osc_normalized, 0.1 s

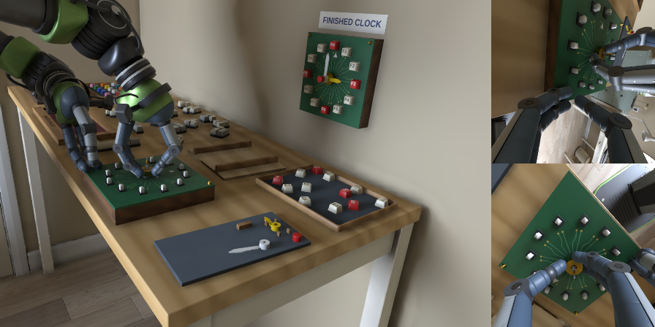R 466 -81 866, -2 -1 -100, -89 45 1, 14, tips 0 -18 142, 12 7 143, -12 20 146. L 377 -33 870, 24 -65 -72, 24 -68 69, 4, tips 0 11 145, 12 -10 147, -12 -10 147. Base. Camera 395 -709 1129, 35 86 -37, 93 -35 6

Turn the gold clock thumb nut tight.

[0.000, 0.000, 0.000, 0.005, -0.004, 0.184, 1.00, 0.000, 0.000, 0.000, 0.000, 0.000, 0.000, 0.000, 0.000, 0.000, 0.000, 0.000, 0.000, 0.000, 0.000, 0.000, 0.78, 0.000, 0.000, 0.000, 0.000, 0.000, 0.000, 0.000, 0.000, 0.000, 0.000, 0.000, 0.000]
